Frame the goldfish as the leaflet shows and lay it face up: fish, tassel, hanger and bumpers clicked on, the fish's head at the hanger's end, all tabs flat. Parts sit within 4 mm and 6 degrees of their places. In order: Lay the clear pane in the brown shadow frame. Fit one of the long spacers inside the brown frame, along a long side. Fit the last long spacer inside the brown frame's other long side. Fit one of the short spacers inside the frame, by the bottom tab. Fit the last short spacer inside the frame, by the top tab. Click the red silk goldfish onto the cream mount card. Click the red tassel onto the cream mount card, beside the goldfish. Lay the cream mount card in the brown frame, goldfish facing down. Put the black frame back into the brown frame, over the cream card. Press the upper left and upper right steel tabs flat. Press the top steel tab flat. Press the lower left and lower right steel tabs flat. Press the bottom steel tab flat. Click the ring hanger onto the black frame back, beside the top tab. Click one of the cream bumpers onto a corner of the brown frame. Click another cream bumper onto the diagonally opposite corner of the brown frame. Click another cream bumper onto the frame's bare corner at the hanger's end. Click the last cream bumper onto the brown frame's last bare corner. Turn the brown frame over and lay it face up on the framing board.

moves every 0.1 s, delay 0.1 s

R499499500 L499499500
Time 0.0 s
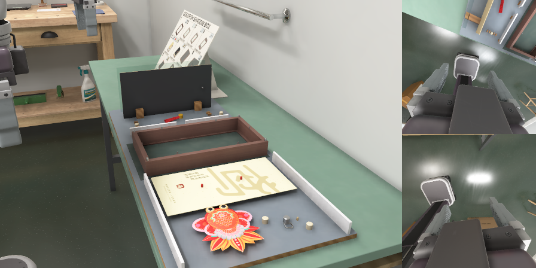C526 R427569388500600500549500413094e390456411 L418561540499600500549501413094e365461530

B502498499
B507493498
B514486495
L501500500 B521480493
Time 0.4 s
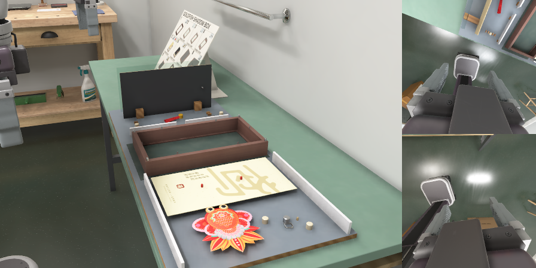C526 R429568386500600500549500413094e394457410 L421561538500600500549500413094e370461528

B528473490
R502501500 B533467488
B538462486
B542458485
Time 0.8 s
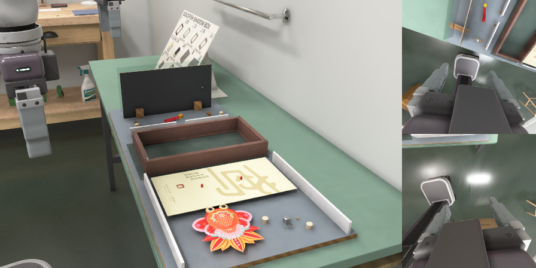C526 R443569378500600500546500411094e406457404 L440561531499600500546501411094e384461524

B546455484
B548453483
B549451483
B550451483
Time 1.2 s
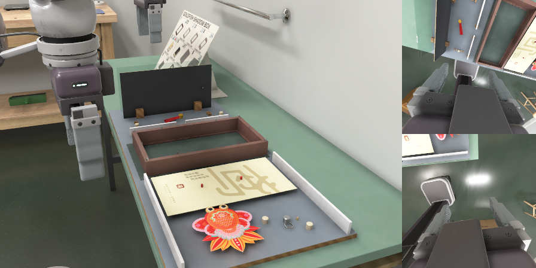C526 R468569363500600500541500409094e435457389 L474561515499600500541501409094e420461510

B548452483
B546454483
B543457485
B540461486
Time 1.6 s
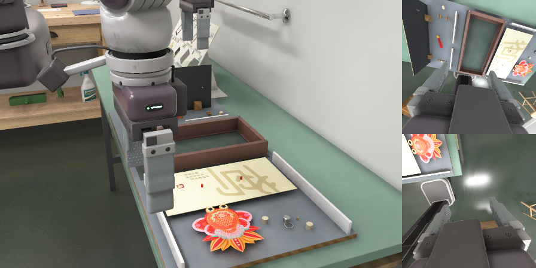C526 R490569347500600500537500407094e457456376 L503561499499600501537501407094e449461497

B535466488
B529472490
B523478492
B516484494
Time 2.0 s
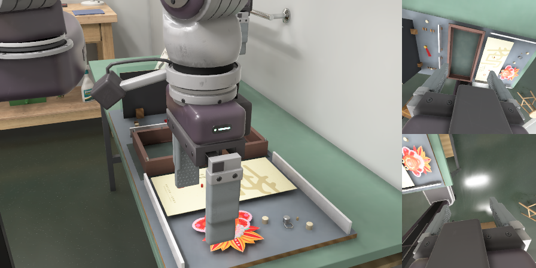C526 R503569338499600500534500406094e469456368 L520561489499600501534501406094e464461489

B509491497
hold
hold
hold
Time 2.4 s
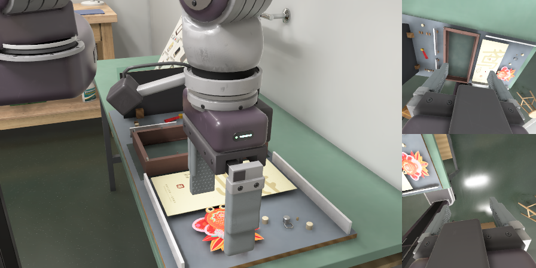C526 R506569335500600500533500406094e474456365 L524561486499600501533501406094e470461486

L500500500
hold
hold
hold
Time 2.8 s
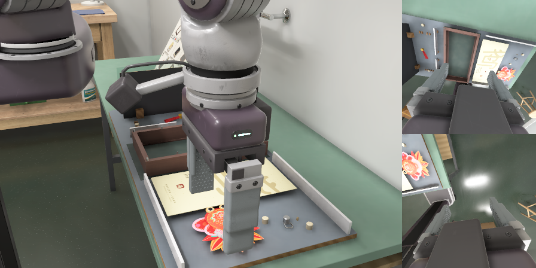C526 R506569335500600500533500406094e475457365 L524561486499600501533501406094e470461486

hold
L481505515500500500460
L465511529500500500460
L458513535500500499460
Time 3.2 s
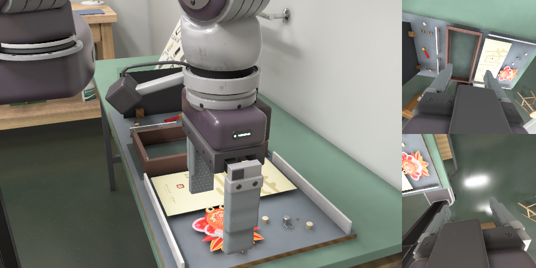C526 R506569335500600500533500406094e474456365 L517564492499600500533501406054e468459489

L457512535500500500472
L457512534
L458513534
L458513535
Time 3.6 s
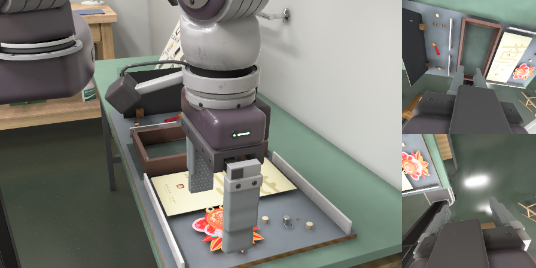C526 R506569335500600500533500406094e474457365 L501569505500600500533500406026e463456496

L457513535
L457513535501500500500
L457513535
L457513535
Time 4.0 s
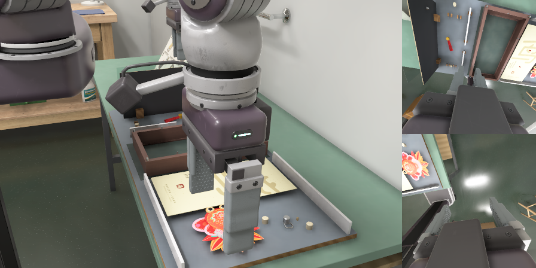C526 R506569335500600500533500406094e474457365 L482576521500600500533500406026e457455509

L456513535
L457513535
L457514535
L457514535
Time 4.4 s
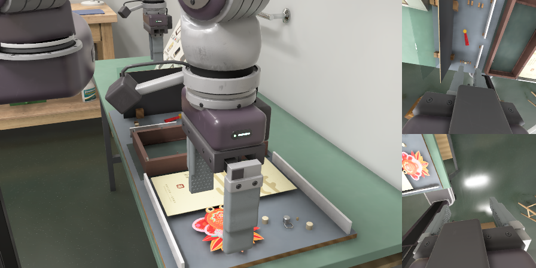C526 R506569335500600500533500406094e474457365 L464582535500600499533499406026e450458523

L458513533
L464510528501500500500
L472508521
L485504513
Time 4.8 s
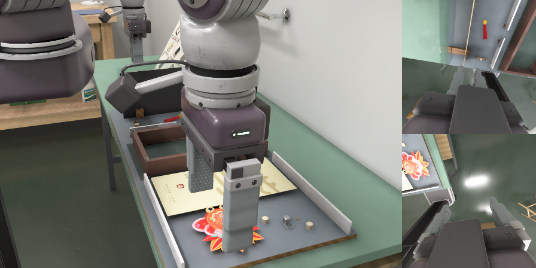C526 R506569336500600500533500406094e474457365 L449586546501600499533499406026e441462534

hold
hold
hold
hold
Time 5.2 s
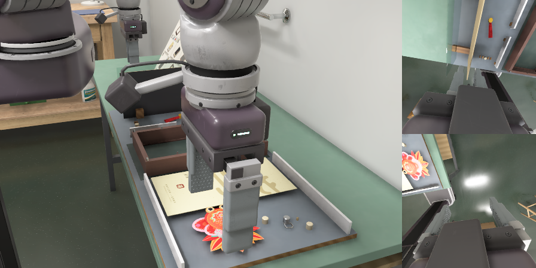C526 R506569335500600500533500406094e474457365 L448587548500600500533500406026e440462535

hold
hold
hold
L498499500
hold
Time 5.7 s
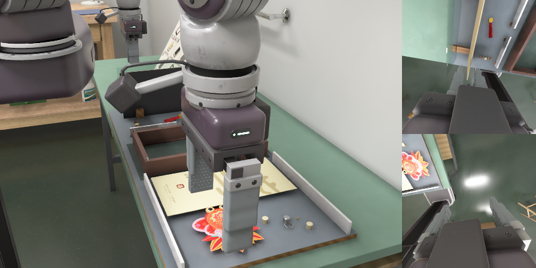C526 R506569335500600500533500406094e474457365 L448587548500600500533500406026e440462535

hold
hold
L514499517
L528500533
L534501539
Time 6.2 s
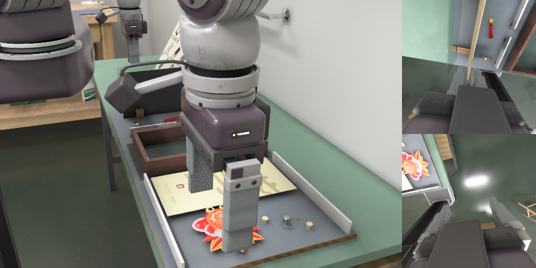C526 R505569335500600500533500406094e474457365 L450586550500600500533500406026e441462536

L533502539
L530510534
L524518526
L514520514
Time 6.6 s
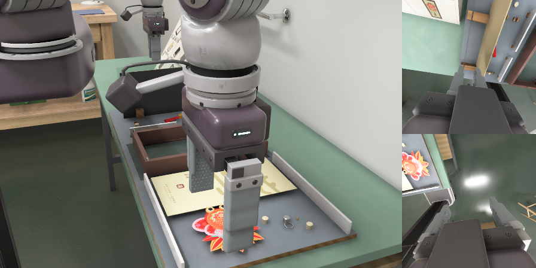C526 R506569336500600500533500406094e474457365 L464589566499600499533500406026e446470540

L504518505
L499510500
hold
hold
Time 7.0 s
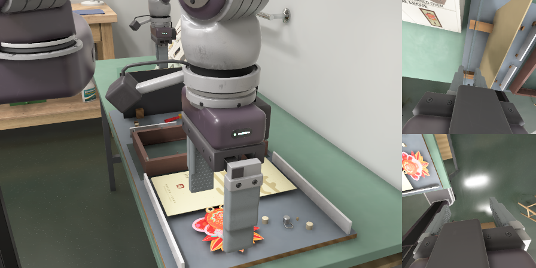C526 R506569336500600500533500406094e474457365 L468596570500600500533500406026e449478544

hold
hold
L499504501
L499507502500500500474
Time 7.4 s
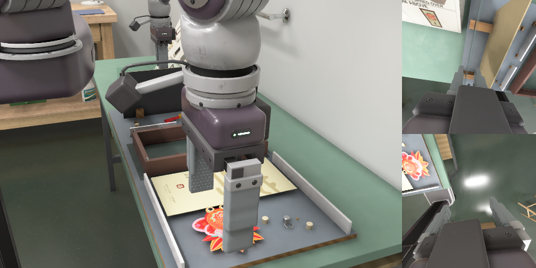C526 R506569335500600500533500406094e474457365 L468596570500600500533500406026e449478544

L499505501
hold
hold
hold
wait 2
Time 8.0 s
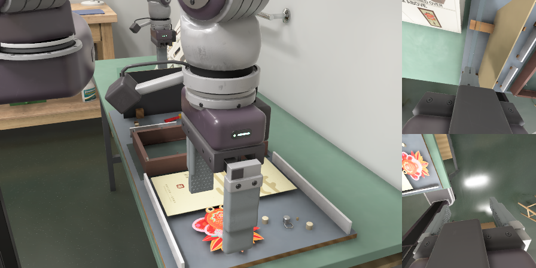C526 R506569335500600500533500406094e475457365 L468598571500600500533500406001e450480544

L498497500
L498491500
L499478501
L499464501
L499454501
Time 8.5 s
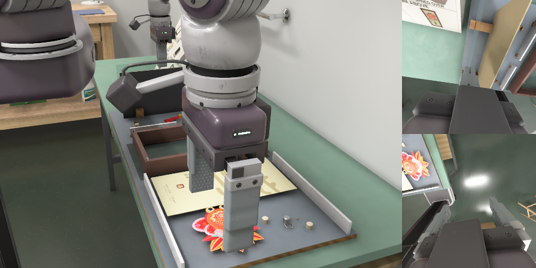C526 R506569336500600500533500406094e474457365 L468592571500600499533499406001e448473542

L499448500
L500446500500500500500
L501446498499500499500
L503449490496499498500
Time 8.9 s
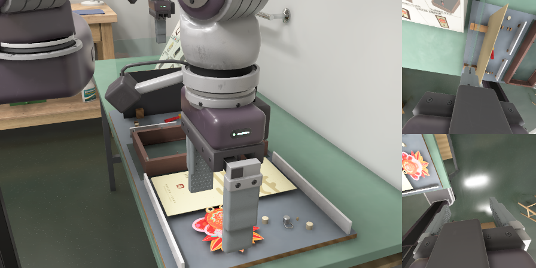C526 R506569335500600500533500406094e474457365 L468573571500600500533500406001e443462536

L506455480493497496500
L510471466491497495500
L514488455490497495500
L516502450490497495500
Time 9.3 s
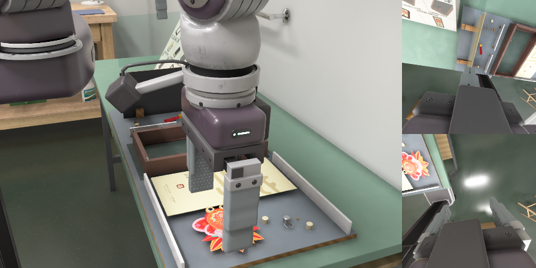C526 R506569335500600500533500406094e474457365 L471556562505600492536491407001e438451527

L516510449490496495500
L515514449489496495500
L514514449489497495500
L514513449490497495500
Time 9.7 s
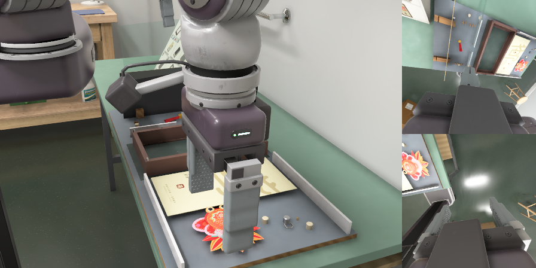C526 R506569335500600500533500406094e474457365 L478559541513597479540475412001e441450522

L515513449490497495500
L515513449489497495500
L515514450489497495500e517509493
L514517452490497495500e520514494
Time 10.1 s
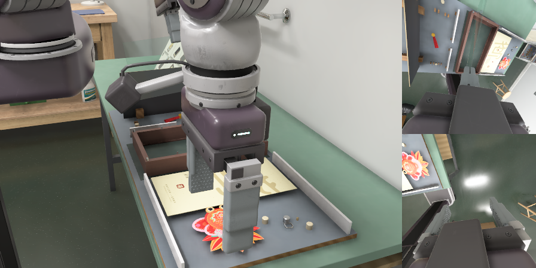C526 R506569335500600500533500406094e474457365 L485565519521592466542460418001e447453518

L513522455490497495500e523520496
L510531462490497496500
L507537471491497497500
L503536483494499498500
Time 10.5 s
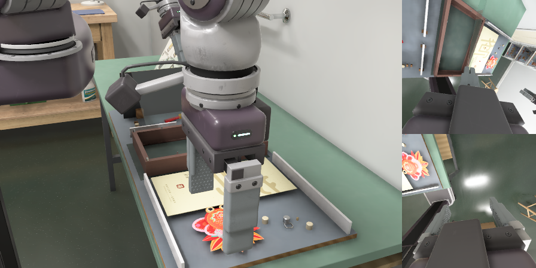C526 R506569335500600500533500406094e474457365 L491576500528585455543447427001e457461516

L500529493
L499516498
L498505500500499499500
L498500500
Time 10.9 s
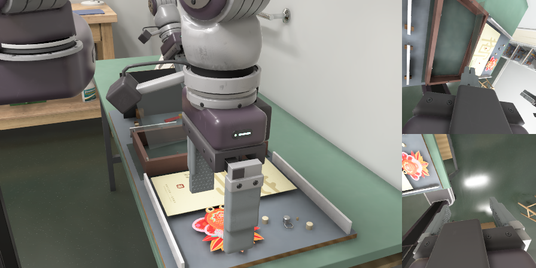C526 R506569335500600500533500406094e474457365 L492588496529582451543443430001e463473518

hold
hold
hold
L499508502
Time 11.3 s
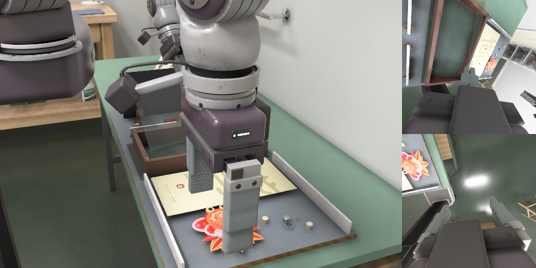C526 R506569335500600500533500406094e474457365 L492588496530582451543442430001e463473518

L498516503
L498518502
L500514500499501500500
L505508494500505500500
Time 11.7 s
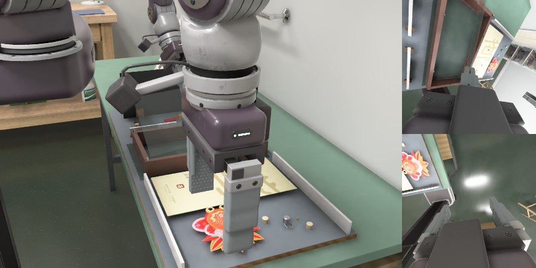C526 R506569335500600500533500406094e474457365 L492594496530582451543442430001e465480520

L510502489500510500500
L513499487500513500500
L513500488500513499500
L508511492500508499500
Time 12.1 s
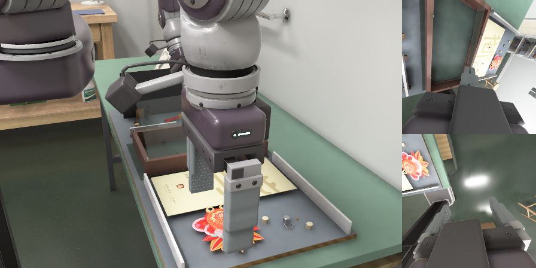C526 R506569335500600500533500406094e474457365 L497596492521582447532442425001e471482516

L502520496
L499516498
L499507499500500499525
L499502499
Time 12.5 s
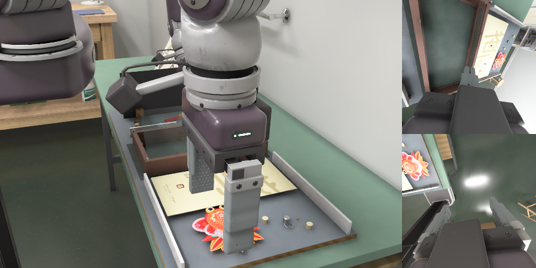C526 R506569335500600500533500406094e474457365 L498602490519582446528442423001e473488515

hold
hold
L499500501
L498502505
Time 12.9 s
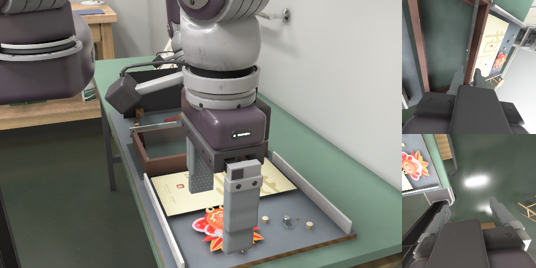C526 R506569335500600500533500406094e474457365 L499603489519582446527442423026e473489515

L496505508
L495508511
L494510513
L494511515
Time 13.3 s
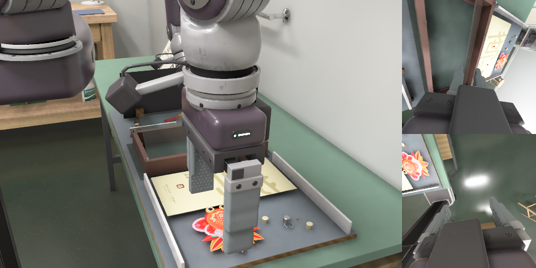C526 R506569335500600500533500406094e474457365 L498605492519581445527442423026e473491518

L494512514
L494513513
L494513512
L495513510
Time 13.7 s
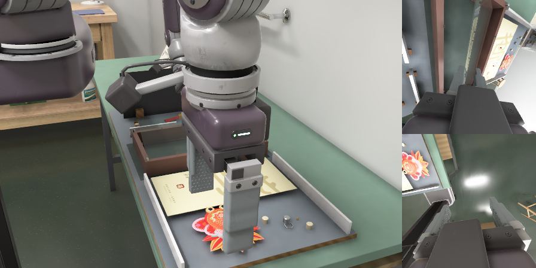C526 R506569335500600500533500406094e474457365 L495611498519581445527442423026e472497523

L496512508
L497510507
L497507505
L497504505
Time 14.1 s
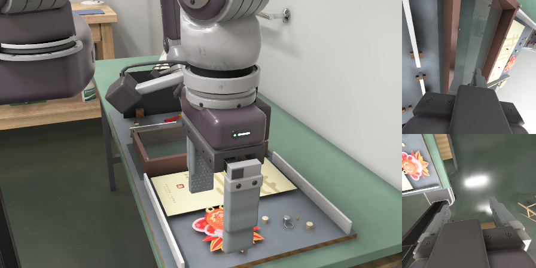C526 R506569335500600500533500406094e474457365 L494616502519581445527442423026e471502526

L497501506
L497499506
L497499506
L497499507
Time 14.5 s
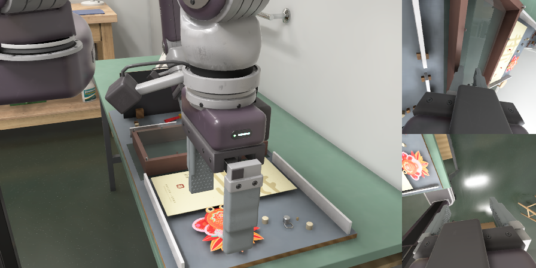C526 R506569335500600500533500406094e474457365 L493617504520581445527442423026e470503528

L497499508
L497494507
L497489506
L497491503
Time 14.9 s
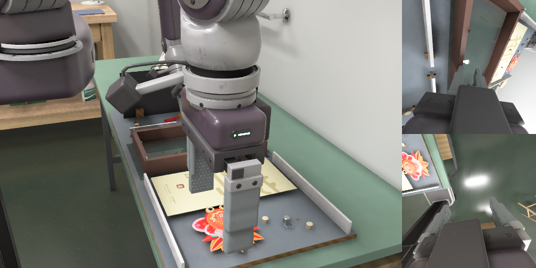C526 R506569335500600500533500406094e474457365 L492616507520581445527442423026e469502530

L498497501
hold
hold
R512509516500491500460
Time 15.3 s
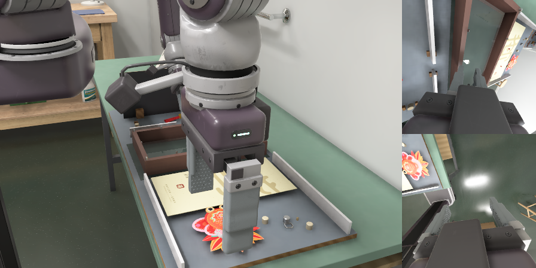C526 R506569335500600500533500406094e474457365 L492614508520582446527442423026e468500530

R524518531500482500460 L499499500
R529522538500478500460
R529522538500478499464
R529521538500477499500
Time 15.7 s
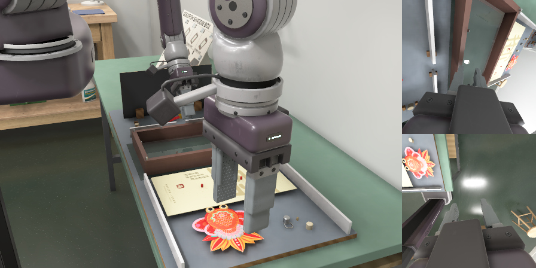C526 R514575346499600500552500415042e482461368 L492614508520582446527442423026e468500530

R528521538501477499500
R528521538501478499500
R529522538501478499500
R530522538501478499500
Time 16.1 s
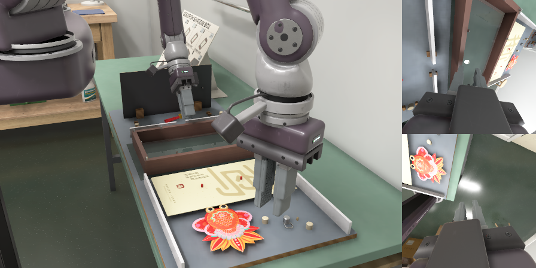C526 R529586364499600500579501439018e496471378 L492614508520582446527442423026e468500530

R529522538501478499500
R529521539500478499500
R530521539500478499500
R530522538501477499500
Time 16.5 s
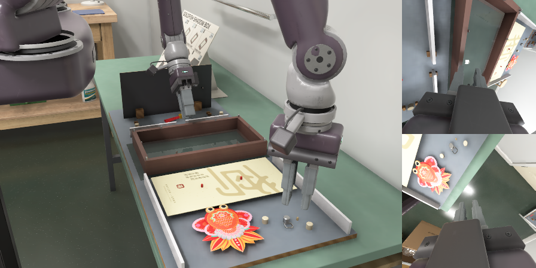C526 R542596380499600499595501468018e506482388 L492614508520582446527442423026e468500530

R530522538501477498500
R529522538501478498500
R529522538501478499500
R530521538501478499500
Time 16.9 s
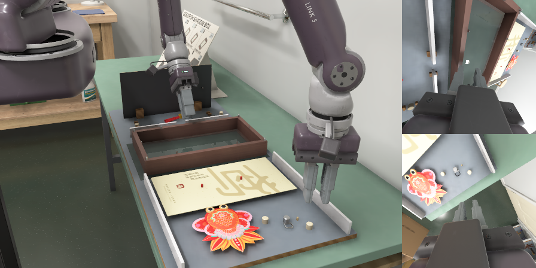C526 R553605394499600500600501497018e511492396 L492614508520582446527442423026e468500530

R529521537501478499500
R524518531501482499500
R518513523500487498500
R510506512500493498500
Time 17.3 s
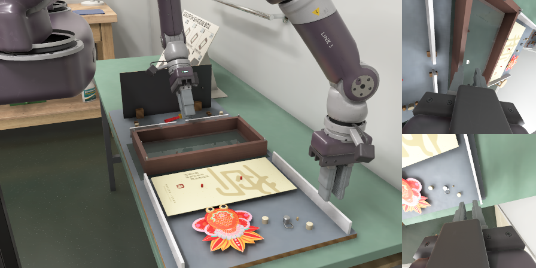C526 R565614409499600500596501527018e516508405 L492614508520582446527442423026e468500530

R503501504501497499500
hold
hold
R499499500
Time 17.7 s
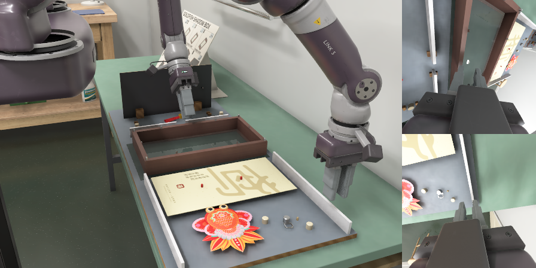C526 R568616412500600500594500533018e516512406 L492614508520582445527442423026e468500530

hold
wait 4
R498498499
hold
hold
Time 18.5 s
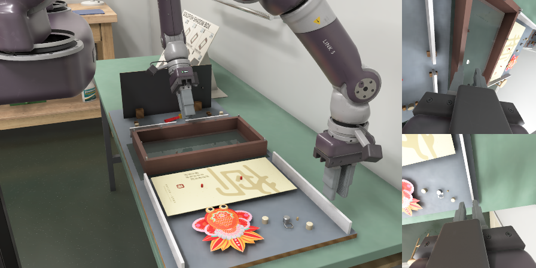C526 R568615412500600501594500533018e516511406 L492614508520582445527442423026e468500530

hold
R496503515
R492507531
R491510536
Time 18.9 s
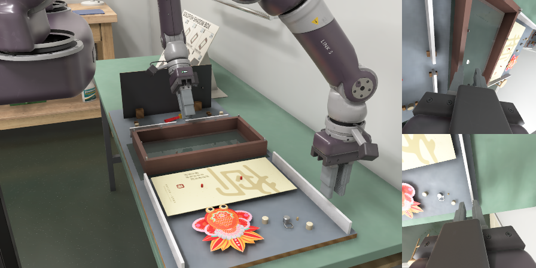C526 R567617416500600501594500533018e516512408 L492614508520582446527442423026e468500530

R492511533
R494517522500499500500
R497521510
R499516502
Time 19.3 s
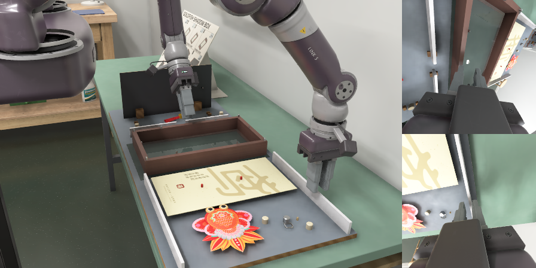C526 R565624429499600500594501534018e514520416 L492614508520581445527442423026e468500530

R499509499
hold
hold
hold
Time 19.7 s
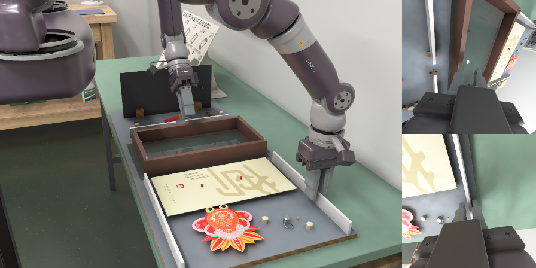C526 R565627429500600500594500534018e514523416 L492614508520582445527442423026e468500530

R499499500500500499482
hold
hold
hold
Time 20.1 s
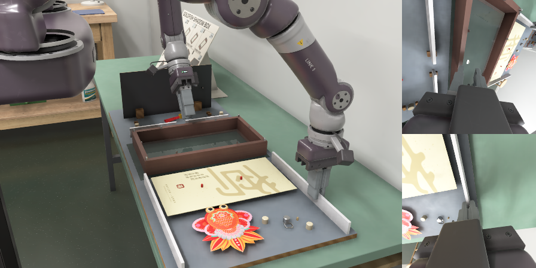C526 R565627429500600500594500534005e514523416 L492614508520581445527442423026e468500530

R499498499
R499491499
R499485499
R499488500
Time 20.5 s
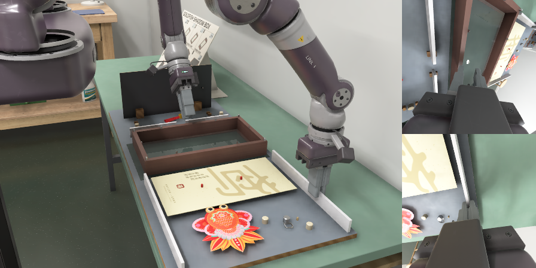C526 R565625429501600500594499534005e514521416 L492614508520581445527442423026e468500530

R499495500
hold
hold
R494479503500501500500 L502498516507500503500
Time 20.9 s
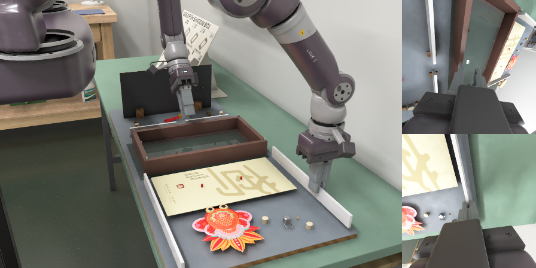C526 R565623429500600500594500534005e514518416 L492614508520581445527442423026e468500530

R488460508500504500500 L504496532514500505500
R477460516500510501500 L504495539517500506500
R466472523500516501500 L503496539517500506500
R461485528500519501500 L504496540518500506500
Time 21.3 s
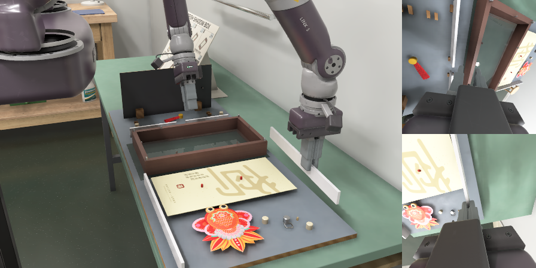C526 R556609435501600500598499520005e510500421 L494613523512593464531462413026e468494530

R459495531500520501500 L505495540518500507500
R457500531500520501500 L505495540518500507500
R457501531501520501500 L505495538518500506500
R457502531501520501500 L504495532516500505500
